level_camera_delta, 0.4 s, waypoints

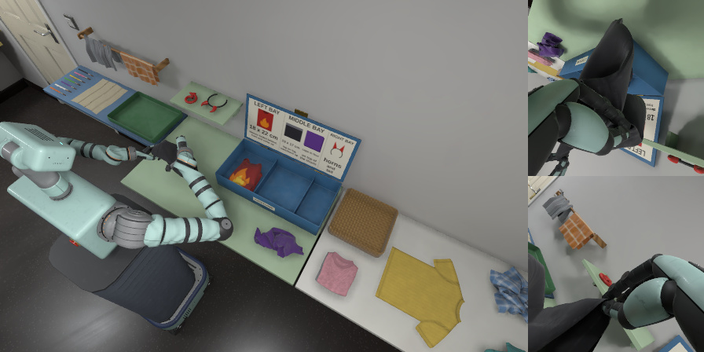R -358 999 835, -14 82 55, -21 -57 79, 0, tips 14 39 102, 18 49 106, 3 44 104. L -503 1081 899, 57 -3 82, -68 -58 45, 0, tips 12 -37 102, 17 -45 105, 4 -44 103. Base. Camera 1385, 0 83 56, 100 -1 0

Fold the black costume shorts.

R503535511500500500500t503523487i498477489m501492496 L507454517499507518500t505475486i499521489m501506497 B500500500
